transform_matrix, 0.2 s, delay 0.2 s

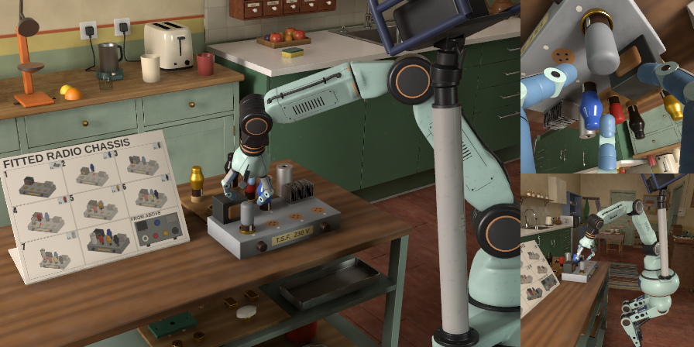R 455 339 155, 36 -15 -92, 91 29 31, 64, tips 0 -40 146, 35 20 147, -35 20 147. Base. Camera -838 1166 854, 77 -51 -39, -55 -83 0
matrix: -0.223 0.905 0.362 0.455 0.944 0.293 -0.151 0.339 -0.243 0.308 -0.920 0.155; gripper: 0.064; thumb: 0.000 -0.040 0.146; index: 0.035 0.020 0.147; middle: -0.035 0.020 0.147
base: 0.000 0.000 0.000

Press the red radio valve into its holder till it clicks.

matrix: -0.471 0.757 0.453 0.476 0.826 0.559 -0.075 0.314 -0.310 0.339 -0.888 0.177; index: 0.035 0.020 0.146
